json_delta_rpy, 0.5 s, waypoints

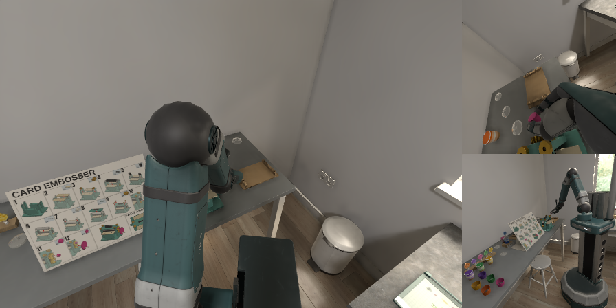R 30 -549 1031, 49 -79 -38, -78 -21 -59, 7, tips 16 31 124, 16 61 126, 6 45 63. Base. Head -84 40. Camera -52 88 1643, 7 -77 -64, -100 -10 0

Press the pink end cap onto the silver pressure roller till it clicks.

{"arm": {"position": {"x": -9.0, "y": -20.7, "z": -25.0}, "rotation": {"roll": 30.4, "pitch": -8.0, "yaw": -15.8}, "grip": 0.00, "thumb": {"thumb_x": 1.5, "thumb_y": 18.2, "thumb_z": -5.8}, "index": {"index_x": 3.2, "index_y": -18.9, "index_z": -6.8}, "middle": {"middle_x": 0.0, "middle_y": 0.1, "middle_z": 0.0}}}
